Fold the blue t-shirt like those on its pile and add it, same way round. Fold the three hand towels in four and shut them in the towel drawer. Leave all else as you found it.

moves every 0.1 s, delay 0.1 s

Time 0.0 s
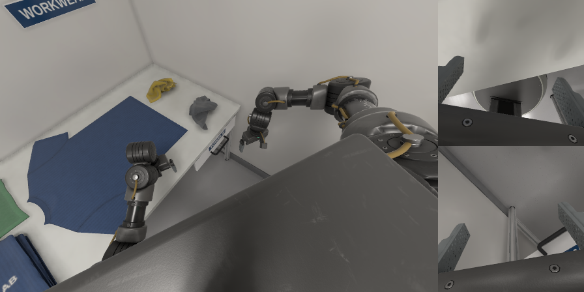C559 R543678356500600500410500456110e597585344 L438670313500600500590500544110e436639239 E474559

hold
E510497
E535491
E569483
E600476
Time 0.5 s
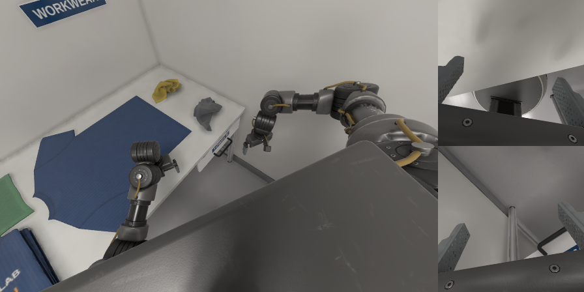C558 R551678352500600500408500462110e604585337 L444671316500600500592500538110e437639243 E478558

E615472
E609473
E583479
hold
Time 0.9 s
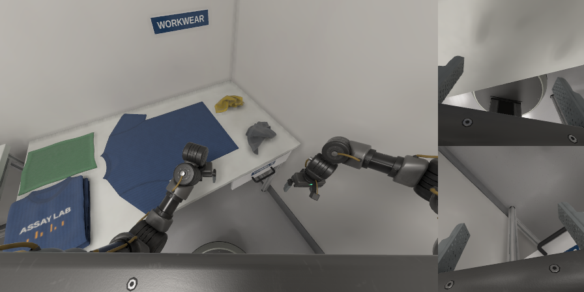C551 R601680313500600500400500510110e642588275 L490673332500600500600500490110e449642270 E506551

hold
hold
hold
hold
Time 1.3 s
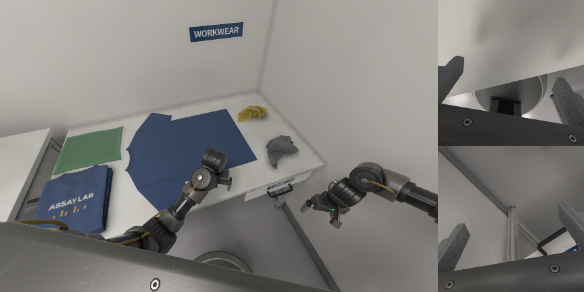C550 R608681305500600500402500517110e645588264 L498673332500600500598500483110e452642274 E510550

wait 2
E507500
E530498
E562496
E592494
E607494
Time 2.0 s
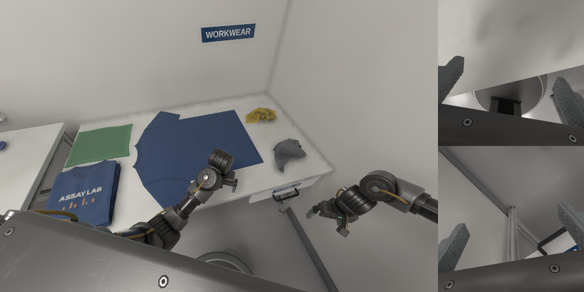C550 R614681295500600500404500526110e647588250 L507673332500600500596500474110e457642278 E515550

E600494
E572496
hold
hold
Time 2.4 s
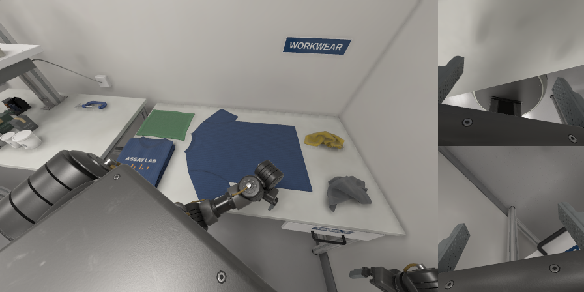C548 R631681245500600500422500563110e643589191 L547674321500600500578500437110e479643292 E539548

hold
hold
hold
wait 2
B500500505
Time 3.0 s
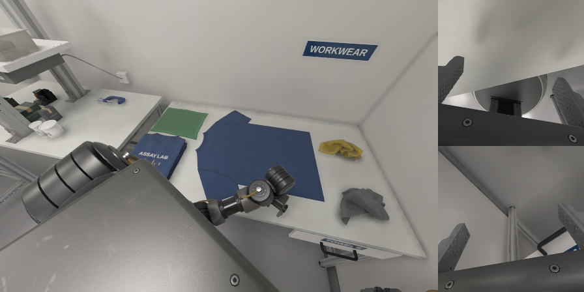C548 R631681237500600500426500567110e641589182 L552674318500600500574500433110e483643293 E542548

B500500516
B500500532
R499500502 L499500501 B500500547
B500500559
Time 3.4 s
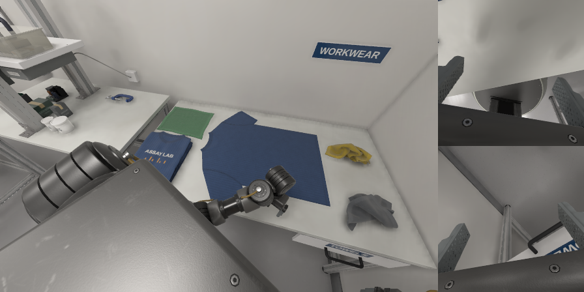C548 R631681237500600500426500567110e640589180 L552674318500600500574500433110e484643293 E542548

R499499502 L498500502 B500500568
R500499501 B500500574
B500500577
B500500575
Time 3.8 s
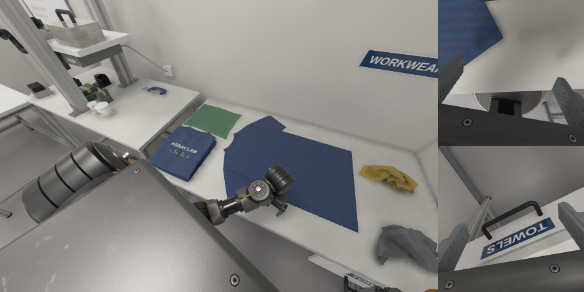C548 R631681237500600500426500567110e640589183 L552674319500600500574500433110e483643293 E542548

B500500571
B500500564
L500500499 B500500552
B500500539
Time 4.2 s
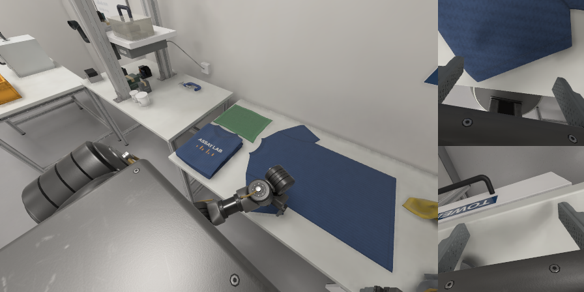C548 R631681237500600500426500567110e641589182 L552674318500600500574500433110e483643293 E542548

R500500498 B500500524
L501500499
R500500498
L501499499
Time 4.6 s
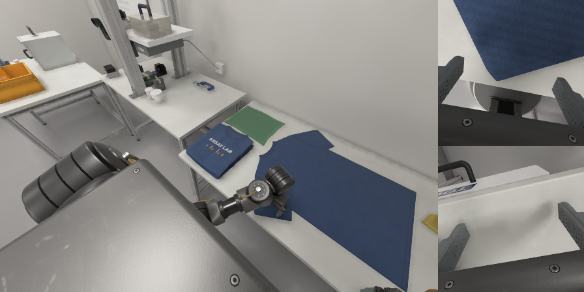C548 R631681237500600500426500567110e641589182 L552674318500600500574500433110e483643293 E542548

hold
hold
hold
E495500
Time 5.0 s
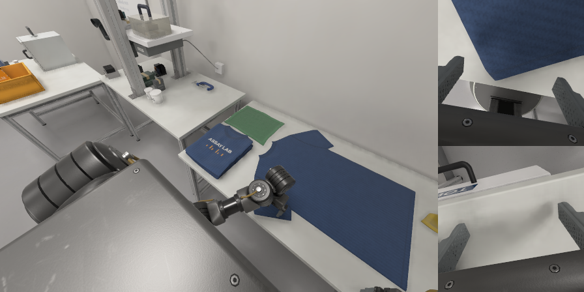C548 R631681237500600500426500567110e641589182 L552674318500600500574500433110e483643293 E542548

E476504
E445509
E411515
E385519
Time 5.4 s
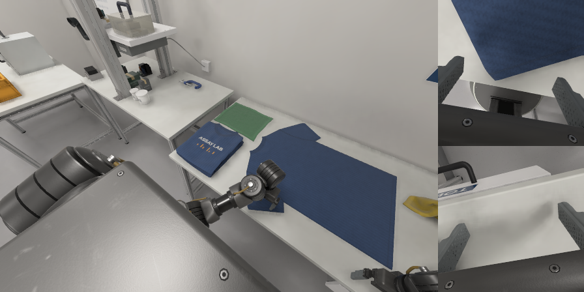C549 R629681253500600500418500558110e645588199 L542674324500600500582500442110e476642291 E535549

E376521
E385519
E412515
hold
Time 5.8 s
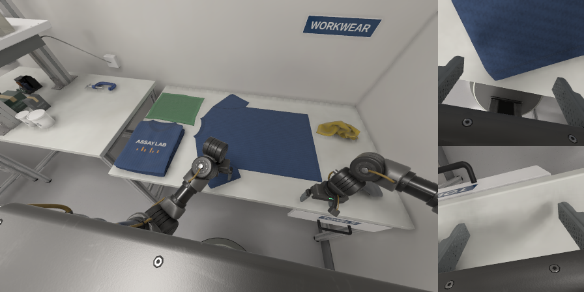C554 R600679315500600500400500508110e641587278 L488672332500600500600500492110e449641270 E505554

hold
hold
hold
hold
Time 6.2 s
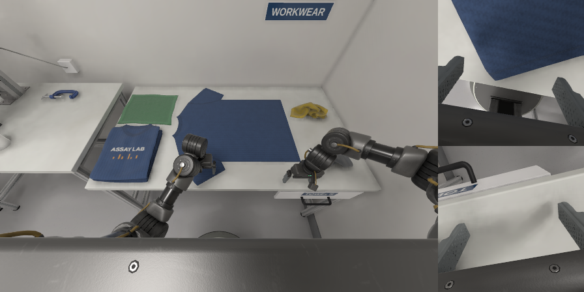C555 R593679324500600500400500500110e637586289 L480672331500600500600500500110e446640266 E500555

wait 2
R503497509500500500487 L498503497500500500488
R506494518500500500475 L496505494500500500476
R508493526 L495507491
R508495528500500500464 L495507492500500500464
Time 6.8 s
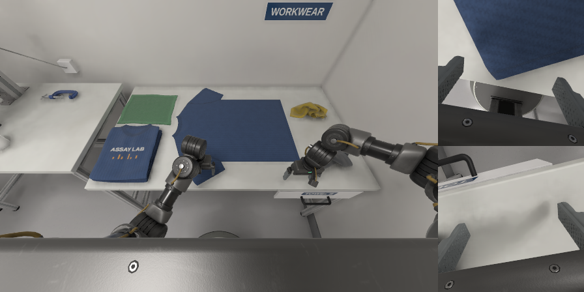C555 R595677329500600500400500500094e636585291 L479673329500600500600500500096e444641264 E500555

R510498534 L495508492
R512500539500500500481 L495507494500500500480
R513502544 L496507495
R512502545500500500489 L497507496500500500488
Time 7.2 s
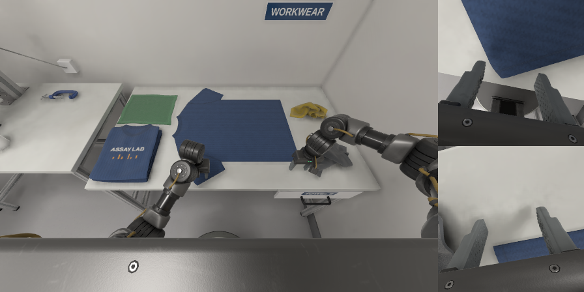C555 R599677343500600500400500500061e630584298 L477676327500600500600500500062e443642261 E500555

R510503538 L498508497
R508503529501500499497 L499507498
R505505517 L499507498
R502505509 L500507499500500500495
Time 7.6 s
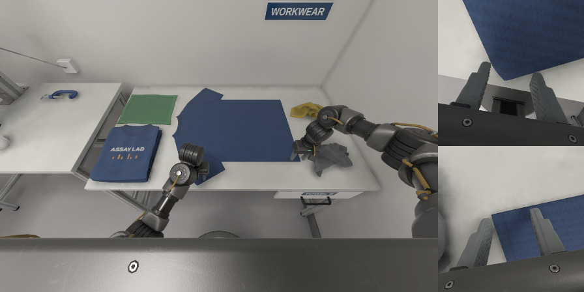C555 R602678355500600500400500500047e623584304 L477678326500600500600500500050e443642259 E500555

R500506503 L500507499
R500507502500500500495 L500507500
R500508501 L500507500
R500508501 L500507500
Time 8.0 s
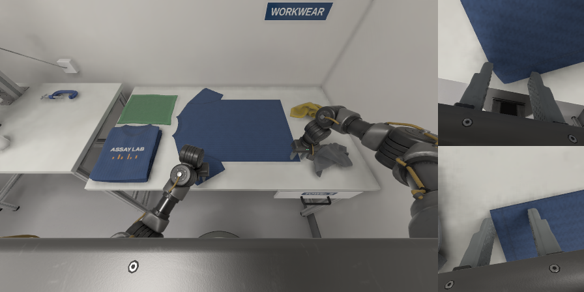C555 R602681356500600500400500500042e621586305 L477681326500600500600500500045e443643258 E500555

hold
L500502499500500500497
hold
hold
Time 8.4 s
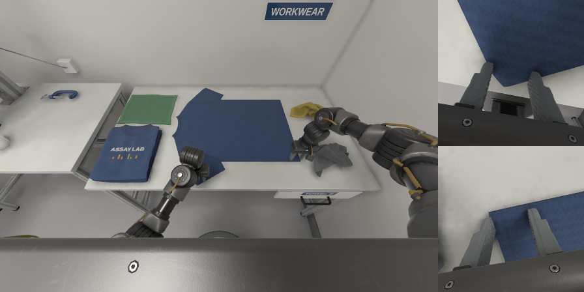C555 R602682356500600500400500500042e621586305 L477682326500600500600500500043e443643258 E500555

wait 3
R500502500 L500501500
R501504501 L501503499
R500505501 L501504499
R500504501 L501505499
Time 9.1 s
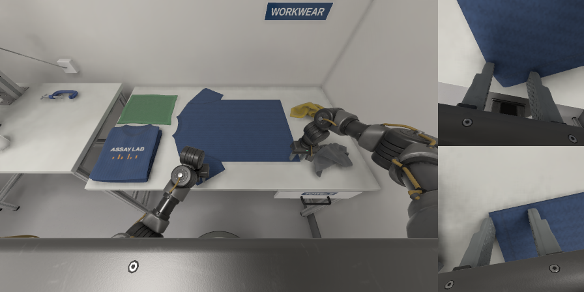C555 R602683356500600500400500500042e620587306 L477683326500600500600500500042e443643258 E500555

R500504501 L500504499
L500503499
R500504500 L500503499
L500504500
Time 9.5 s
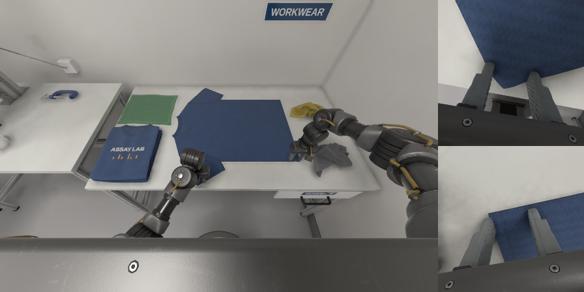C555 R602684357500600500400500500042e620587306 L477684326500600500600500500041e443643258 E500555

R500504500
L500504500
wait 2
R500503500500500501495 L500503500500500500496
R500502500500500501490 L500502500500500500490
hold
L499502500499500501500
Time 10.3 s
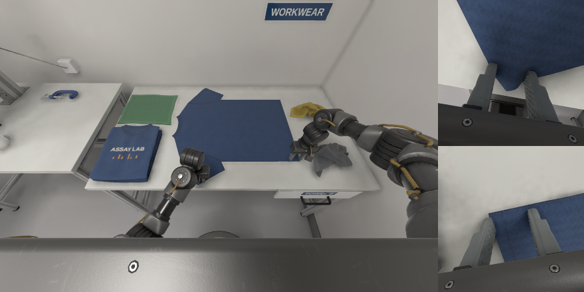C555 R602684357500600501400500500035e620587306 L477684326501600501600499500032e443643257 E500555

hold
hold
hold
R500502500499500500494 L499502500500500501495
hold
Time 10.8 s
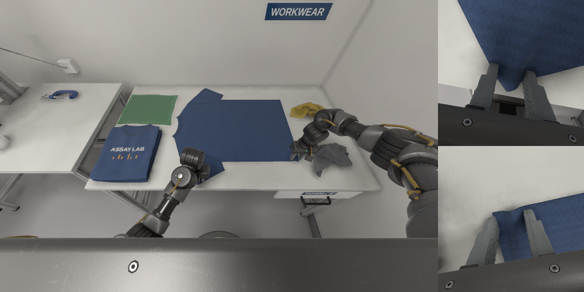C555 R602684357500600501400500500032e620587306 L477684326501600500600499500032e443643257 E500555

L499502500500500500495
hold
hold
hold
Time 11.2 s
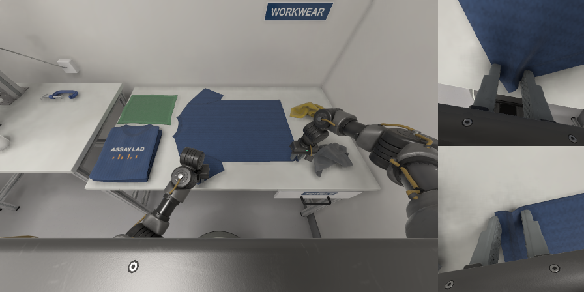C555 R602684357500600500400500500026e620587306 L477684326501600500600499500027e443643257 E500555

R500502499500500500494 L500502500500500501494
hold
hold
L499502500
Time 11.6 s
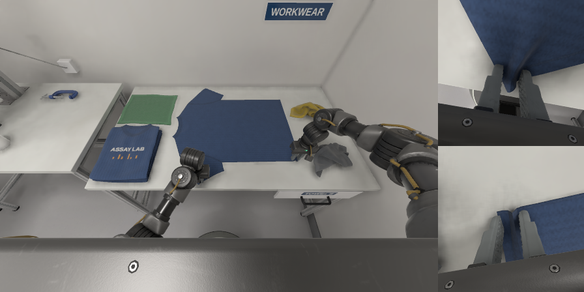C555 R602684357500600500400500500020e620587306 L477684326500600501600500500021e443643257 E500555

R500502500500500500495 L499502500499500500495
hold
hold
R501502499
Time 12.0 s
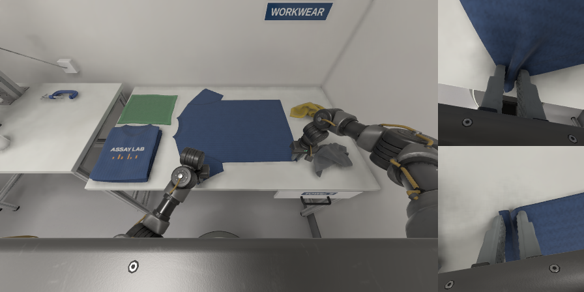C555 R602684357500600500400500500016e620587306 L477684326501600500600499500016e443643257 E500555

R501502499500501500494 L499502500500500501494
hold
hold
hold
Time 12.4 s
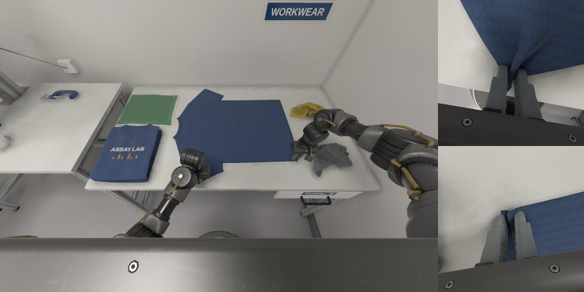C555 R602684357500600501400500500011e620587306 L477684326500600500600500500010e443643257 E500555

R500502500499500500496 L499502500500500500497
hold
hold
hold
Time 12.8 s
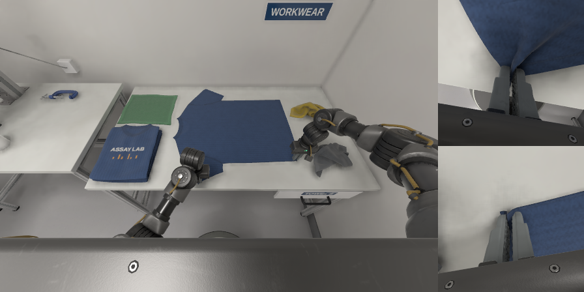C555 R602684357500600500400500500006e620587306 L477684326500600500600500500006e443643257 E500555

L500502500500500500495
hold
hold
hold
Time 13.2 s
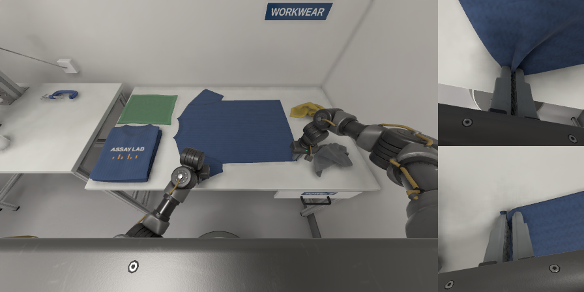C555 R602684357500600500400500500006e620587306 L477684326501600501600499500003e443643257 E500555

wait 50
R500499498501500500500 L500499499
R500497497502500500500 L501497498501500501500
R500495495503500500500 L502495496502500501500
R499494494503500500500 L502494494503500500500
R499495491503500500500e514495490 L500495492504500500500
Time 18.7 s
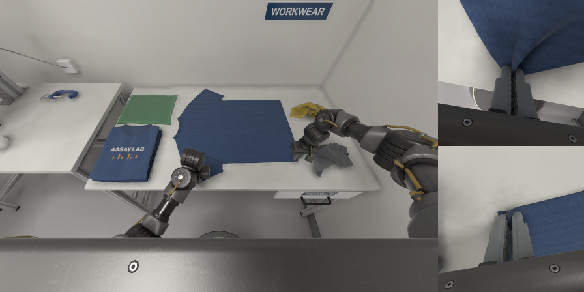C555 R602683356500600502400500500006e622587304 L478683325500600502600500500003e442643256 E500555

R499497489504500500500 L500497489505500500500
R499498484505500500500 L501498485505500500500
R499498480506500500500 L501498481505500500500
R499498475506500500500 L501498477505500500500
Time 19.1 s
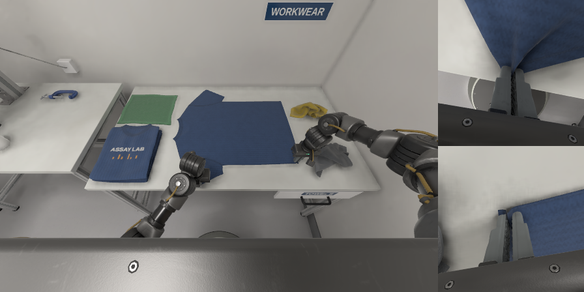C555 R602682351500600508400500500006e630586297 L478682320500600508600500500003e436644251 E500555

R500499472505500500500 L501498475505500500500
R499499470505500500500 L501498473505500500500
R499498469505500500500 L501498472505500500500
R499499468505500500500 L500499472505500500500
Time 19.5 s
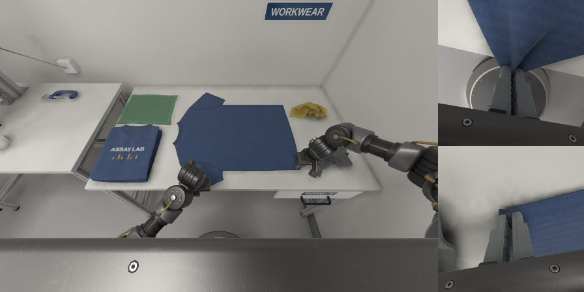C555 R601681342501599514400501501006e636586290 L479681312500599514600500500003e429644248 E500555

R499499468505500501500 L501499472505500499500
R499499469505500501500 L501499472505500499500
R500499471506500500500 L501499473505500500500
R500499474506500500500 L500499476505500500500
